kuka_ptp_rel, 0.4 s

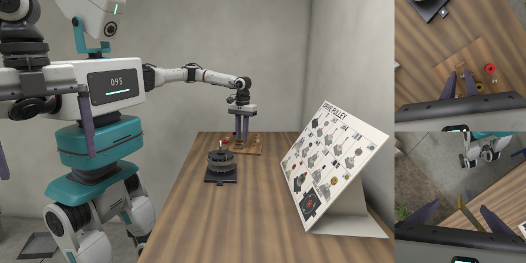R joints 138 75 -107 121 -64 109 -106, 320 -339 1101, 0 0 -100, 44 90 0, 128. L joints 81 86 -90 96 -90 82 -92, 384 509 878, -1 -3 -100, -98 21 0, 24. Torso joints 362. Camera 765 -570 1273, -48 83 -30, 87 49 -5

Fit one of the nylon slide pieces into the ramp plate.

L: PTP_REL {A1 -0.97, A2 0.40, A3 -0.38, A4 -1.62, A5 -0.73, A6 -1.57, A7 -5.87}
